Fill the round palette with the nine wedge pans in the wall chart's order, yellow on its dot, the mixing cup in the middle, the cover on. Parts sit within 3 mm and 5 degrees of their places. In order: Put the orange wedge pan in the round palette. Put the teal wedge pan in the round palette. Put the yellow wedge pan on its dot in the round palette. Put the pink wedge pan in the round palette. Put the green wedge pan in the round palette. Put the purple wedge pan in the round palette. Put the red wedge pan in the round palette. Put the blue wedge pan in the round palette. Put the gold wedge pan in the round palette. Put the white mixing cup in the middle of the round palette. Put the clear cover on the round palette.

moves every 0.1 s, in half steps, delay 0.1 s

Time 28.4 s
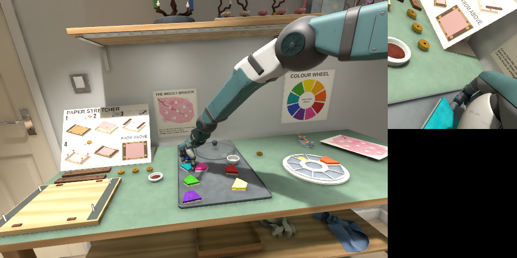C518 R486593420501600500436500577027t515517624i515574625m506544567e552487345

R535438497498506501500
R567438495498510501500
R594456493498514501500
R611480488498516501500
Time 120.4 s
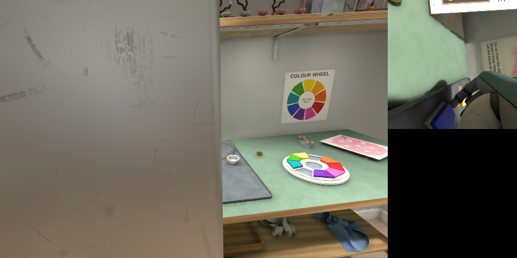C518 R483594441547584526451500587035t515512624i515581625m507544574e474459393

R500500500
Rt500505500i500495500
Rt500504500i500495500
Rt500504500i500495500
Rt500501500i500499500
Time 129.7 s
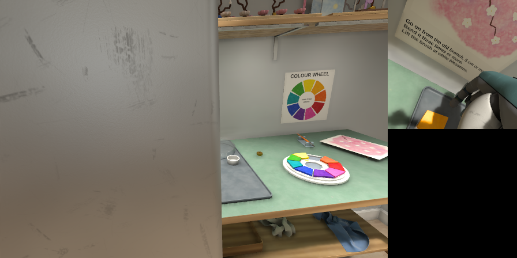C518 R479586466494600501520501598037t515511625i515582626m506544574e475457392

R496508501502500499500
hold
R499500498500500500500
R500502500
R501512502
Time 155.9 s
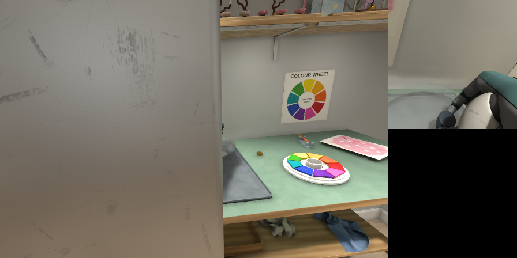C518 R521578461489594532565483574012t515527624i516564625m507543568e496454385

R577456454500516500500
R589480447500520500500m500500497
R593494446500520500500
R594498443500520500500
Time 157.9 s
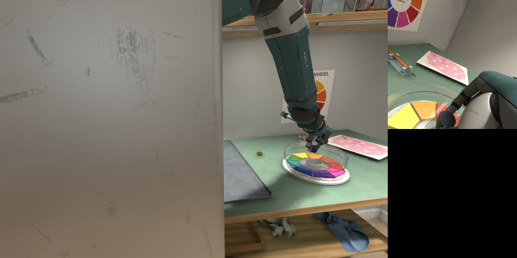C518 R612575406510594532597483520013t515527624i516564625m507544563e534461354

Rt502511498i500492498
hold
R499500498
R499510498
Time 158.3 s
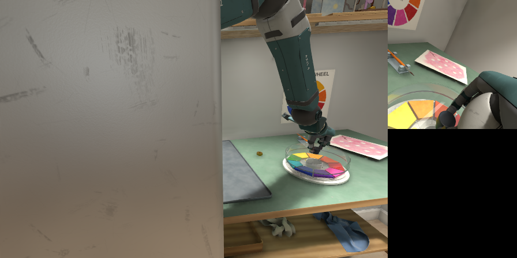C518 R612576406510594532596483520012t516527625i515565625m507544563e535461354

R497518499
R500524500
R500524500
R499522498
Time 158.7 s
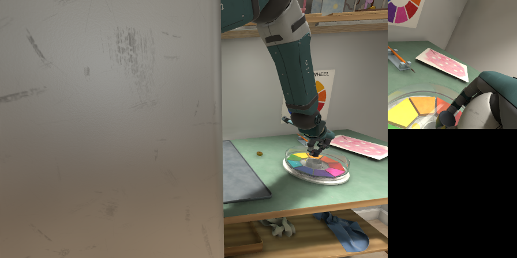C518 R612580406510594532596483520012t516527625i515565625m507544563e536465355

R500516500
R500508500
hold
hold
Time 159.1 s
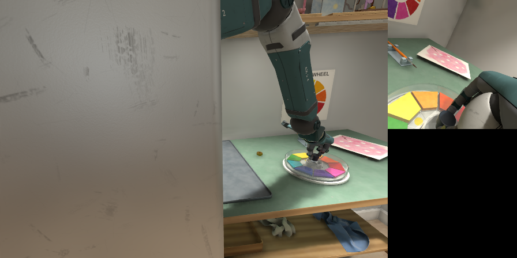C518 R612583406510594532596483520013t516527624i515565625m507544563e536467355

R500502500t500507498i501492498
Rt500502499i500497499
Rt500499500i500501500
Rt500497500i500503500
Rt500495500i500505500
Rt500486500i501514500m500499505
Rt499489500i500511500m500500506
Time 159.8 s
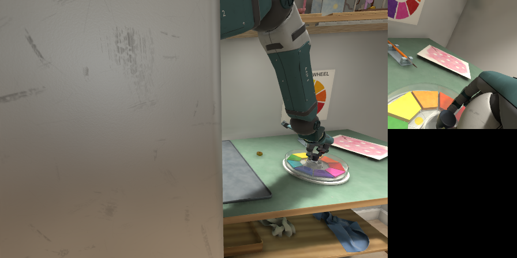C518 R612583406510594532596483520023t516521625i515573626m507544564e536467355

Rt499493500m500500506
Rm500500506
hold
R499498498m500500503
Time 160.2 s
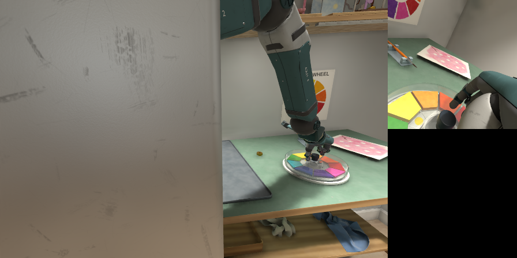C518 R612583406510594532596483520032t515514625i515579625m507544572e536467355

R497484497
R495466493
R483448474499500498500t500501500
R471438454499502496500m500500501
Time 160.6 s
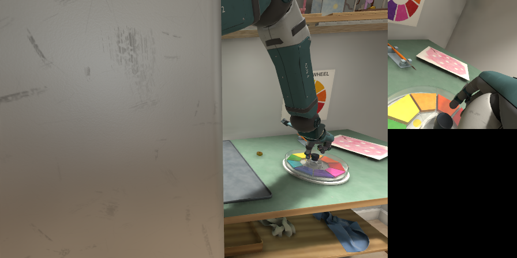C518 R611576403511594532596482520033t515514625i515580625m507544574e535460353

R460432436498502494500
R455432430497502493500
R457438431495502493500
R461446440496502495500
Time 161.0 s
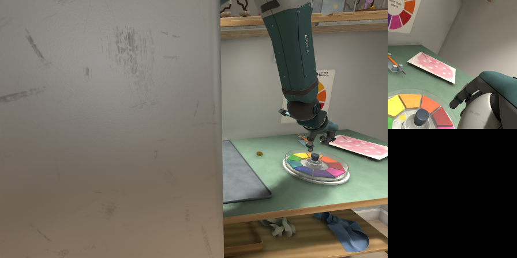C518 R603563390516594530596477518032t515514625i515580625m507544574e528443346

R471460454
R481474469497502499500
R491488484
hold
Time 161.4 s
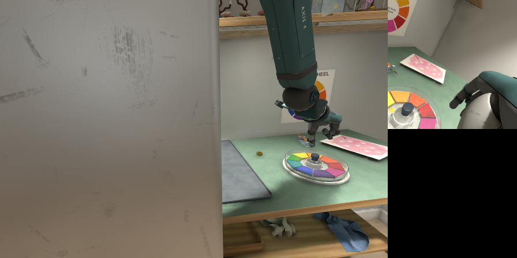C518 R597555381519594528595475517032t515514625i515580625m507544574e523436341

R500500500
hold
hold
hold
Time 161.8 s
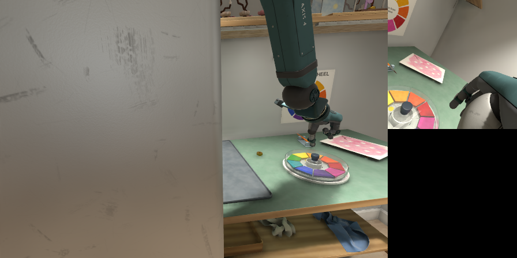C518 R597555381519594528595476518032t515514625i515580625m507544574e523436341

hold
hold
hold
hold
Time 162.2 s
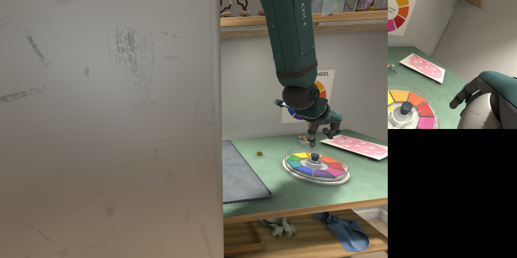C518 R597555381519594528595476518032t515514625i515580625m507544574e523436341

done
